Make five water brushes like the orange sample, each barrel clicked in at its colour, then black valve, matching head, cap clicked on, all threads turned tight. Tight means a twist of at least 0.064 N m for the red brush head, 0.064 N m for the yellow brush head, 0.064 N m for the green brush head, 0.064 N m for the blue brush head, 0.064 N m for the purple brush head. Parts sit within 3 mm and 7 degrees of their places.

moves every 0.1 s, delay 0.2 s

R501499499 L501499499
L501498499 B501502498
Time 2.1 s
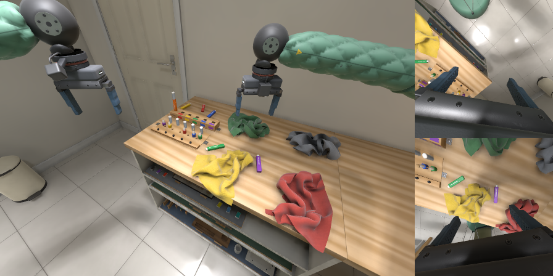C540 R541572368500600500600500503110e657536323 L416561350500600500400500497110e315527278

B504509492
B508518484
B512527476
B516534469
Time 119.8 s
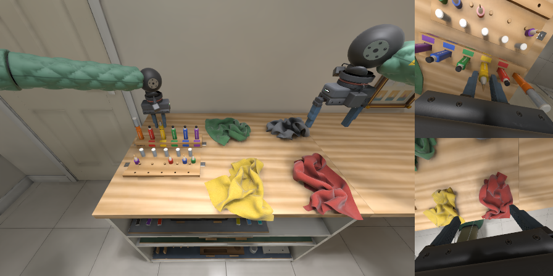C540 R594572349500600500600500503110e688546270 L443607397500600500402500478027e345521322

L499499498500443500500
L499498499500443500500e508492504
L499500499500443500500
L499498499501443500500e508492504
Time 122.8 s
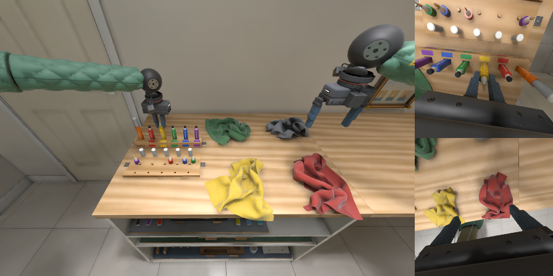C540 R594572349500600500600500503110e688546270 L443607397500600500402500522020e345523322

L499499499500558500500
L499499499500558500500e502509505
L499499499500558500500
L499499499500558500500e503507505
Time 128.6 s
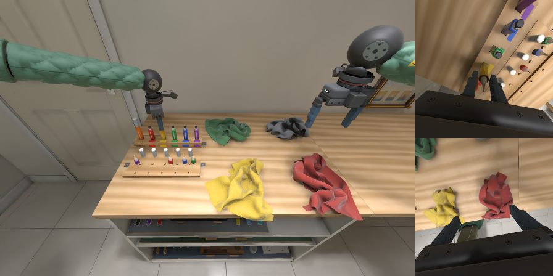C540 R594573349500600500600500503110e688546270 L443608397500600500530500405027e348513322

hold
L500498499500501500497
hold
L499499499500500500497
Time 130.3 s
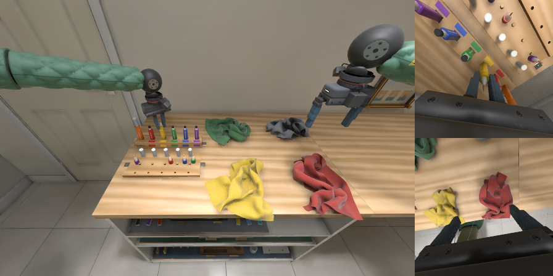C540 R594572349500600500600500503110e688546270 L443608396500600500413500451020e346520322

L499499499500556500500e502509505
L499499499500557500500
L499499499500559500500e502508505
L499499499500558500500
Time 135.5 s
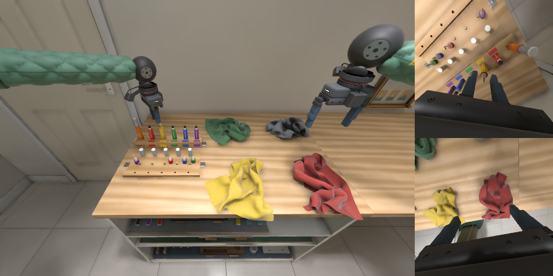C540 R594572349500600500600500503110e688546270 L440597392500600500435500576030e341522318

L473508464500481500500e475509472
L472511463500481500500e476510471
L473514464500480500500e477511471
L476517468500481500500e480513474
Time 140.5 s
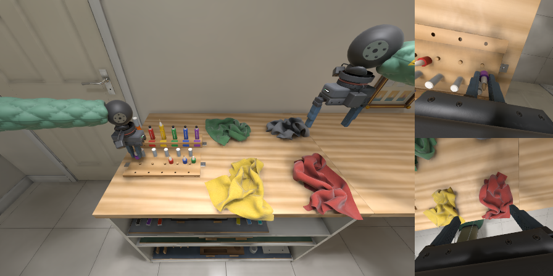C540 R594572350500600500600500503110e688546271 L422622365500600500400500503020e321536295

L539466518500485500500e529479535
L539468518500486500500e532479535
L541470519500487499500e534479535
L541473520501488499500e536481534
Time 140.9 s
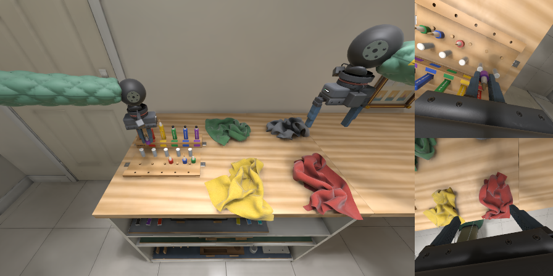C540 R594572350500600500600500503110e688547271 L437607373500600499402500480020e330526306

L542474521501488500500e539484535
L543476521500487500500e541484534
L544479521500486500500e543485533
L544481521501486500500e544487531
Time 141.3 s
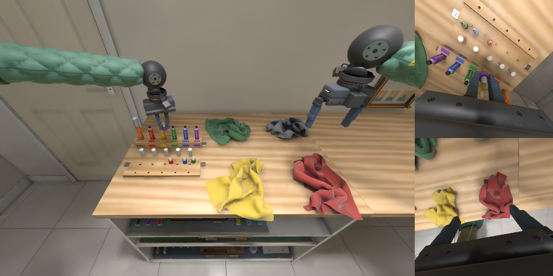C540 R594572350500600500600500503110e688546270 L455596382500600500407500462020e345517320

L545485521501485499500e545490530
L544490521500483499500e546492529
L538499518500482500500
L529507514501482500500
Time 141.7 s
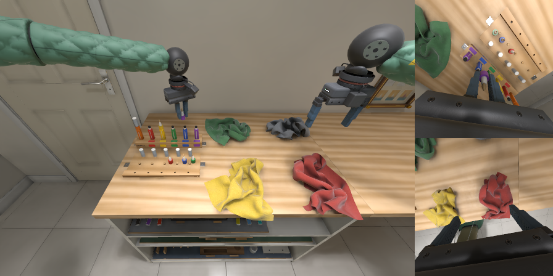C540 R594572349500600500600500503110e687546270 L474589391500600500418500443020e362509331

L517511508501486499500
L506511503501490499500
L500507500
L500502499500498500500
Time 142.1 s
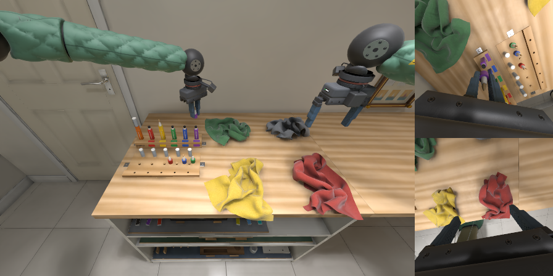C540 R594572349500600500600500503110e687546270 L485592396500600500433500426020e374508339

hold
hold
L499498499
hold
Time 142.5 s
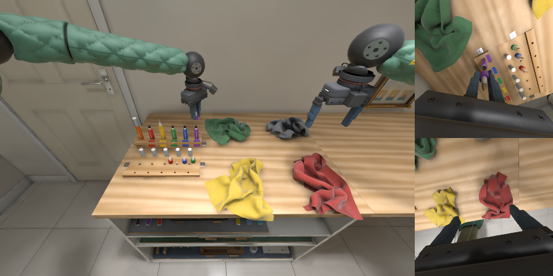C540 R594572349500600500600500503110e687546270 L485594396500600500436500424020e375509340

L498498498
L497498498
hold
hold
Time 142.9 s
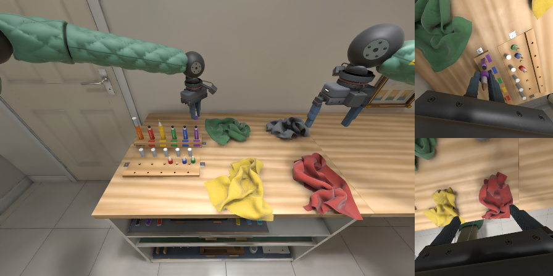C540 R594572349500600500600500503110e687546270 L485593396500600500435500424020e375509340

hold
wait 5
L499509499
L499519499e506511508
L499523499e505512508
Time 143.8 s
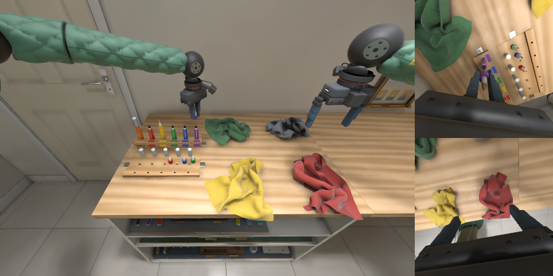C540 R594572349500600500600500503110e687546270 L485593396500600500435500424020e375509339

L499518499e505511507
L499514499
L499510499
L499508499
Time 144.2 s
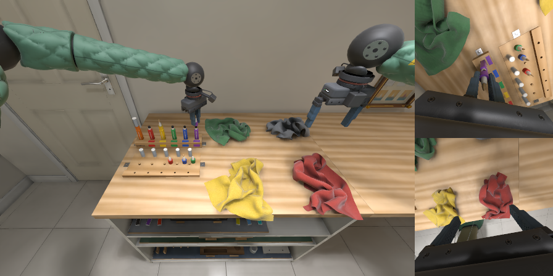C540 R594572349500600500600500503110e687546270 L485603396500600500435500424020e375512341

L499507499
hold
hold
L499500498
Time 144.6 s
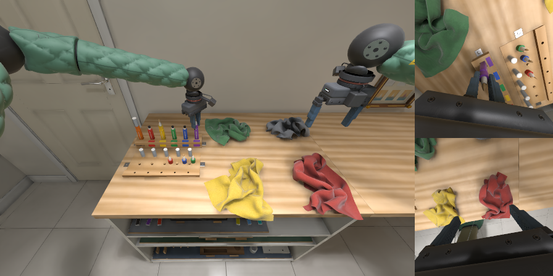C540 R594572349500600500600500503110e687546270 L485606396500600500435500424020e376515342

hold
L499500499500504500507
L499500499500521500500e503508505
L499500499500541500500
L499500499500552500500e500515505
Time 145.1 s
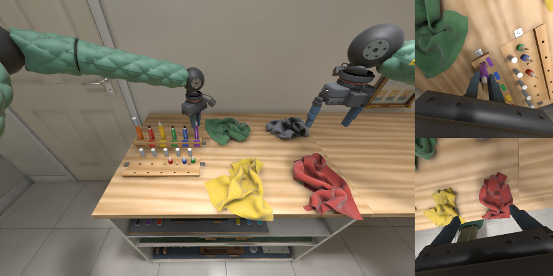C540 R594572349500600500600500503110e687546270 L485606396500600500432500427020e375515342

L499500499500554500500
L499500499500553500500e501515505
L499500498500554500500
L499500498500554500500e501514505
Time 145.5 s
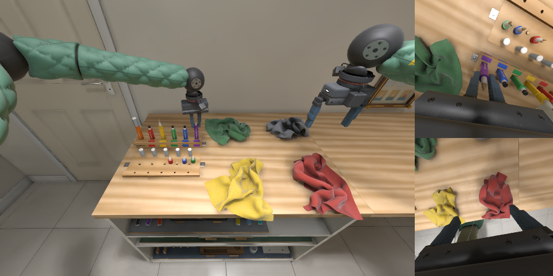C540 R594572349500600500600500503110e687546270 L485606396500600500400500490020e374519343

L499499499500554500500
L499499499500554500500e502514505
L499499499500553500500
L499499499500552500500e502512504
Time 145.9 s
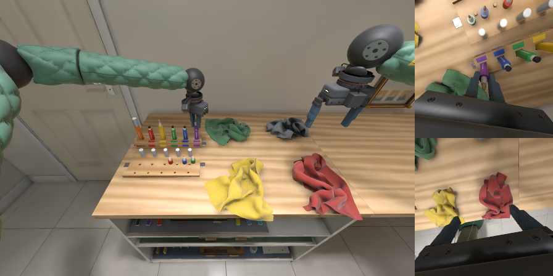C540 R594572349500600500600500503110e687546270 L485607396500600500423500563020e373524343

L499499499500553500500
L499499499500554500500e502512504
L499499499500554500500
L499499499500553500500e503509504
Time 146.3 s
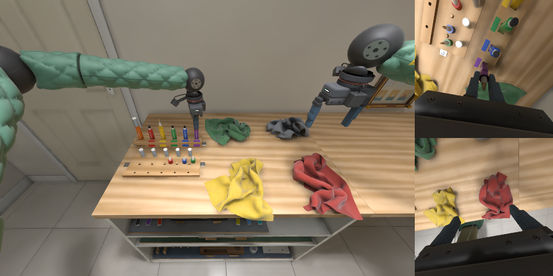C540 R594572349500600500600500503110e687546270 L485607396500600500488500599020e371528344

L499499499500553500500
L499499499500553500500e504509504
L499499499500553500500
L499499499500553500500e504510504
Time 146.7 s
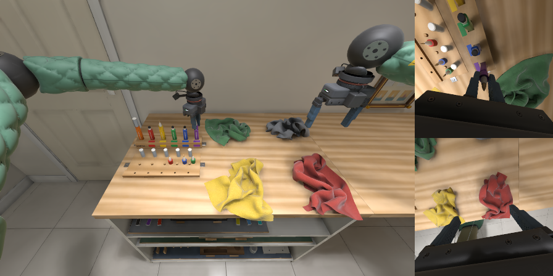C540 R594573349500600500600500503110e687546270 L485607396500600500561500579020e371531344

L499499499500553500500
L499499499500553500500e504509504
L499499499500552500500
L499499499500553500500e503507503
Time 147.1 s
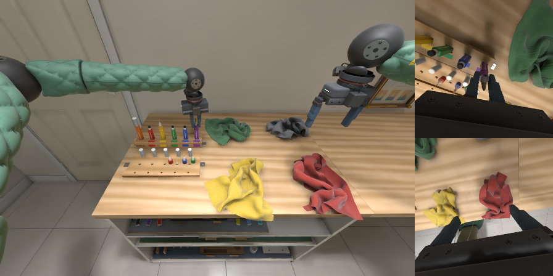C540 R594572349500600500600500503110e687546270 L485607396500600500599500514020e370534344

L499499499500553500500
L499499499501553500500e503508503
L499499499500550500500
L499499499500531500500
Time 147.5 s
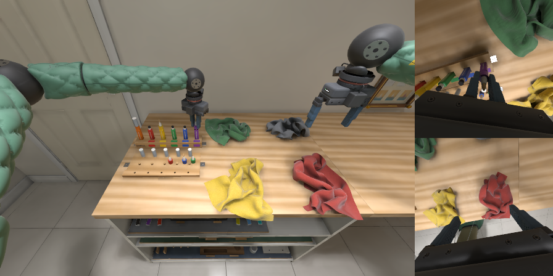C540 R594572349500600500600500503110e687546270 L485607396500600500581500441020e370536345

L499499499500512500500
hold
hold
hold
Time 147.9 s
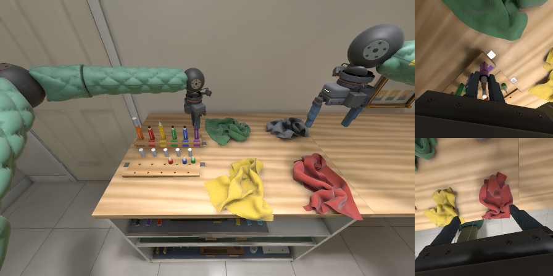C540 R594572349500600500600500503110e687546270 L485607396500600500554500416020e370539345

hold
L500499498
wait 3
L500500499500501499510
L500500499500501499507
hold
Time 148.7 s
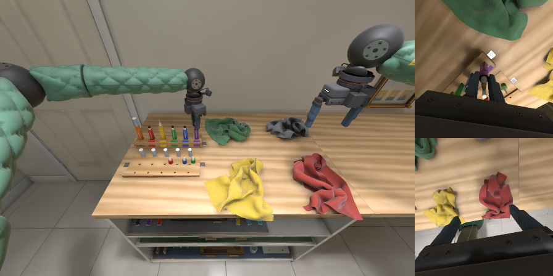C540 R594572349500600500600500503110e687546270 L485607396500600500554500416020e370538345

L499498499
L499498499500487500500e506498503
L499498499500465500500
L499498499500449500500e504497502
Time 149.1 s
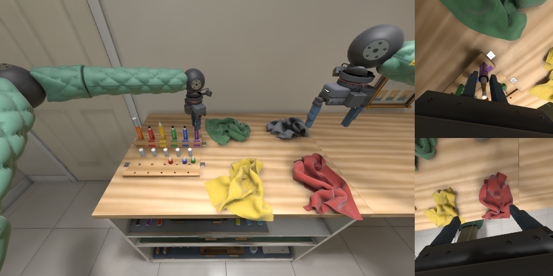C540 R594572349500600500600500503110e687546270 L485607396500600500553500415027e370539345

L499499499500444500500
L499498499500444500500e505495502
L499499499500443500500
L499498499500443500500e505495502
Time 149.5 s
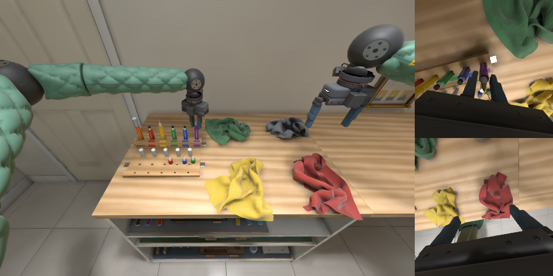C540 R594572349500600500600500503110e687546270 L485607396500600500593500463027e370537345

L499499499500442500500
L499498499500442500500e505495502
L499499499500442500500
L499498499500443500500e506494502
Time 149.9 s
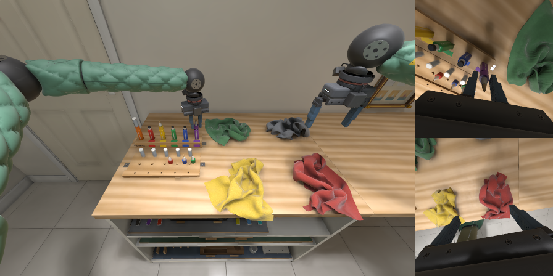C540 R594572349500600500600500503110e687546270 L485607396500600500590500543027e371534344

L499499499500443500500
L499498499500443500500e506494502
L499499499500443500500
L500498499500443500500e506493502
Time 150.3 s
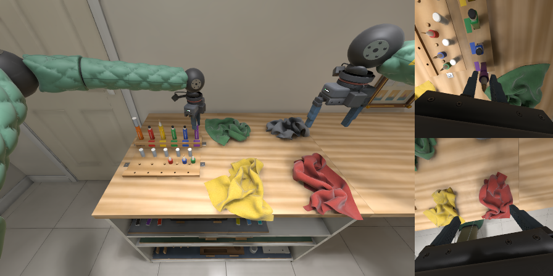C540 R594572349500600500600500503110e687546270 L485607396500600500529500596027e371530344

L500498498500444500500
L499498499500443500500e507493502
L499499499500444500500
L499498499500443500500e507492502
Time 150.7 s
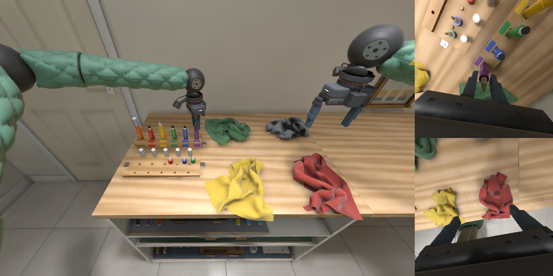C540 R594572349500600500600500503110e687546270 L485607396500600500449500586027e372527344

L499499499500443500500
L499498499500443500500e507493502
L499499499500443499500e509492502
L499498499500444500500
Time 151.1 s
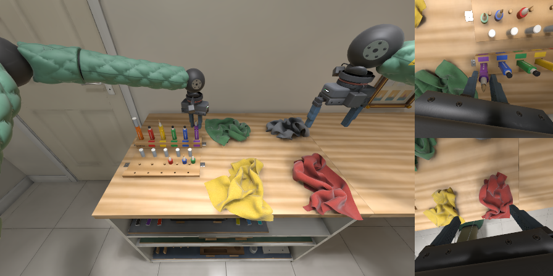C540 R594572349500600500600500503110e687546270 L485607396500600500402500520027e373522343

L499498499500443500500e507491501
L499499499501442500500
L499499499501442500500e509490501
L499499498500443500500
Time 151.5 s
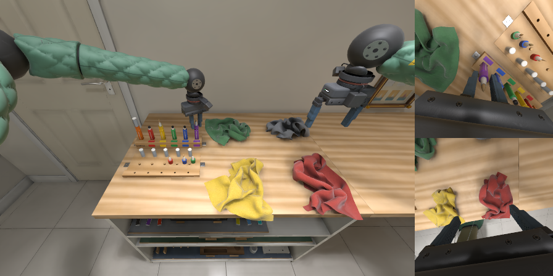C540 R594572349500600500600500503110e687546270 L485607396500600500418500442027e375517343

L500497499500443499500e511488501
L499499499500454500500
L499498499500477500500
hold
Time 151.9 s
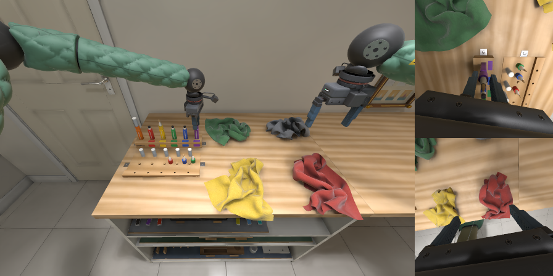C540 R594572349500600500600500503110e687546270 L485607396500600500488500401027e377511342

hold
L499499499500500500497
hold
hold
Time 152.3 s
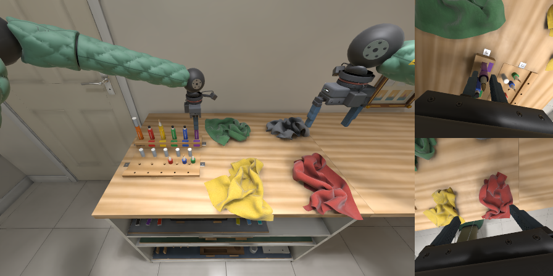C540 R594572349500600500600500503110e687546270 L485607396500600500508500400027e378510341

L499498499500501500497
L499498499500501500497
L499498499501500500497
L499499499501500500497
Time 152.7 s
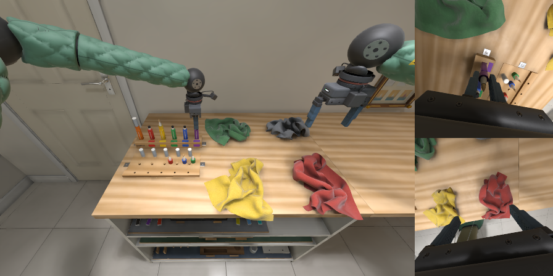C540 R594572349500600500600500503110e687546270 L485607396500600500508500400021e378510342

hold
L499499499500512499497
L499499499500534500500e499513505
L499499499500551500500
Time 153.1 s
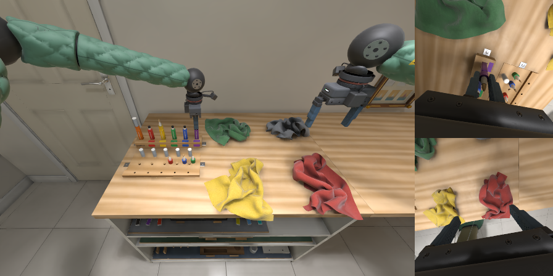C540 R594572349500600500600500503110e687546270 L485607396500600500506500400020e378510342

L499499499500556500500e499517506
L499499499500557500500
L500499499500557500500e500517506
L500499499500558500500
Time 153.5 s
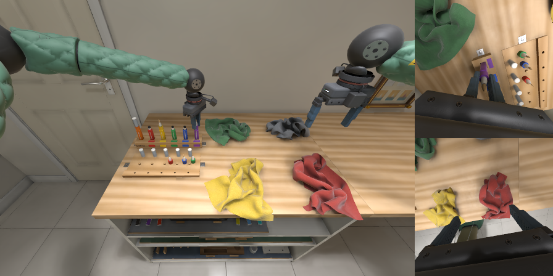C540 R594572349500600500600500503110e687546270 L485607396500600500439500421020e376515342

L500499499500558500500e501515505
L499499499500558500500
L499499499500557500500e501515505
L499499499500557500500
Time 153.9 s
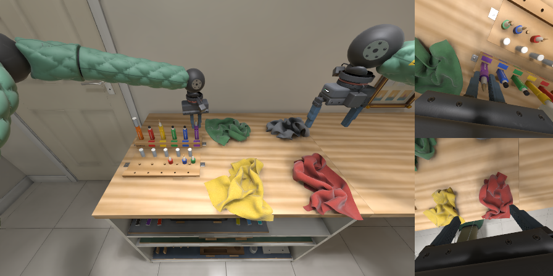C540 R594572349500600500600500503110e687546270 L485607396500600500400500493020e374520343

L499499499500558500500e501512504
L499499499500557500500
L499499499500558500500e501513504
L499499499500557500500
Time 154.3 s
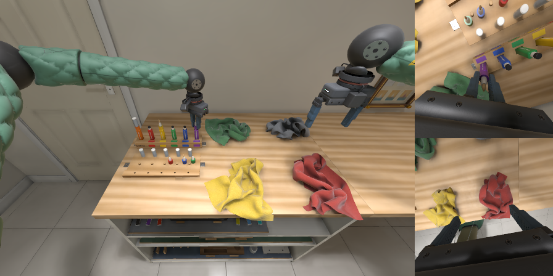C540 R594572349500600500600500503110e687546270 L485607396500600500428500569020e373525344

L499499499500557500500e502512504
L499499499500558500500
L500499499500558500500e503511504
L499499499500558500500
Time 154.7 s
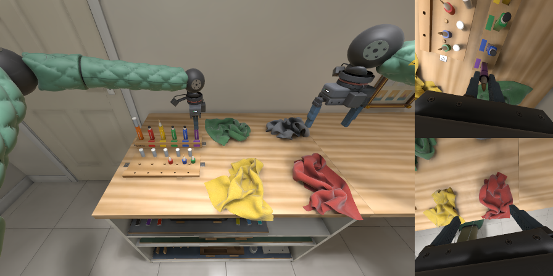C540 R594572349500600500600500503110e687546270 L485607396500600500502500600020e372529344

L499499499500557500500e503510504
L499499499500556500500
L499499499500558500500e502509503
L499499499500558500500
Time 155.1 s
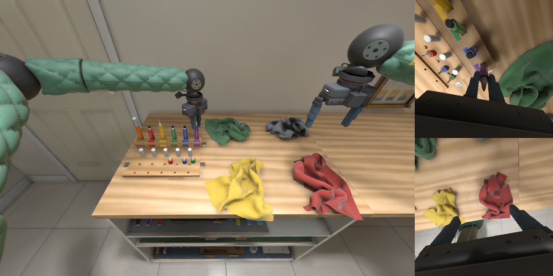C540 R594572349500600500600500503110e687546270 L485608396500600500575500566020e371533344

L500499499500558500500e502510503
L500499499500557499500e503508503
L499499499500557499500
L499499499500558500500e503508503
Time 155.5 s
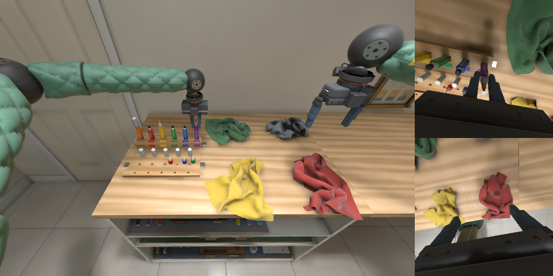C540 R594572349500600500600500503110e687546270 L485607396500600500599500488020e370536345

L499499499500558500500
L500499499500545500500
L499499499500522499500
hold
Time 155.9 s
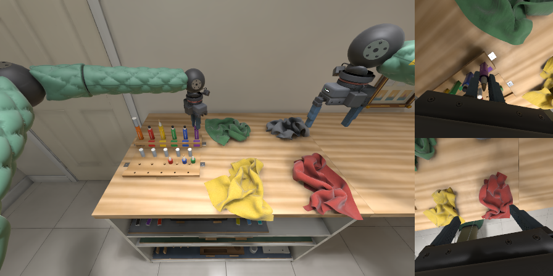C540 R594572349500600500600500503110e687546270 L485607396500600500558500419020e370538345

hold
hold
L500499498500500500507
hold
hold
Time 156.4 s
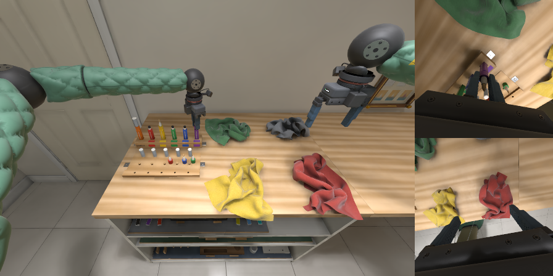C540 R594572349500600500600500503110e687546270 L485607396500600500549500413020e370539345

hold
L498498499501488500500e504498502
L498498499501467500500
L499498499500452500500e506497503
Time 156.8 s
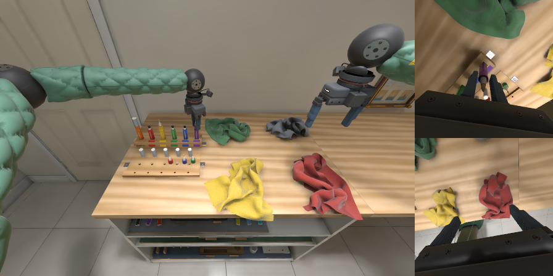C540 R594572349500600500600500503110e687546270 L485608396500600500549500413027e370539345

L500500499499447500500
L500499500500446500500e506497503
L499499499500446500500
L499498499500445500500e505495502
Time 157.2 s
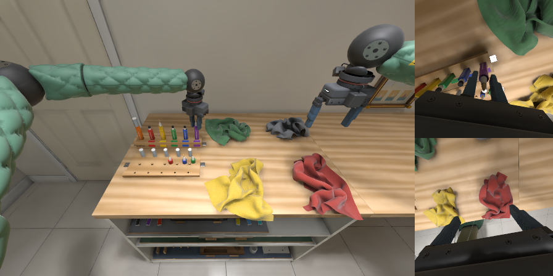C540 R594572349500600500600500503110e687546270 L485608396500600500589500455027e370537345

L499498499500446500500
L499498499501446500500e506493502
L499499499500446500500
L499498499500446500500e507496503
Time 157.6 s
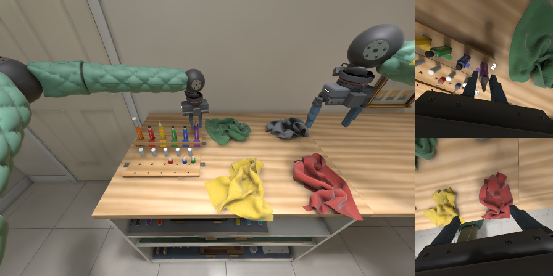C540 R594572349500600500600500503110e687546270 L485608396500600500595500531027e371535345

L499498499500447500500
L499498499500447500500e505495502
L499499499500446500500
L499499499500446500500e506494502
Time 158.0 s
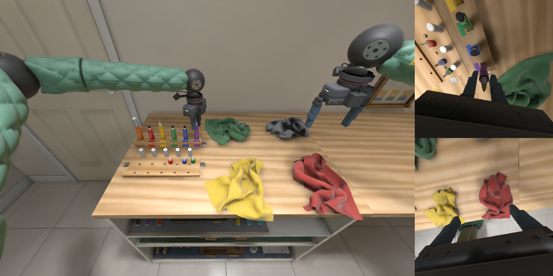C540 R594572349500600500600500503110e687546270 L485607396500600500546500589027e371531344

L499499498500447500500
L500498499500447500500e506495502
L500499499500447500500
L499499499500447500500e506494502
